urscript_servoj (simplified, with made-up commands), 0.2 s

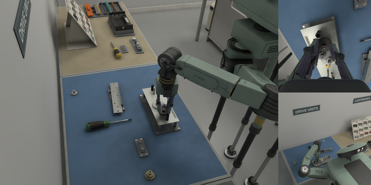R joints -76 105 75 126 69 94 53, 587 66 97, 0 0 -100, 97 -26 0, 28. Torso joints 590. Base. Camera 908 737 814, -22 -72 -66, -96 28 2
servoj([-1.3335, 1.8248, 1.3018, 2.1954, 1.2070, 1.6349, 0.9272])
rq_move(195)
set_torso([0.590])
set_base([0.000, 0.000, 0.0000])

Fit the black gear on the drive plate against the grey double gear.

servoj([-1.3393, 1.8407, 1.2677, 2.1508, 1.1771, 1.6678, 0.9629])
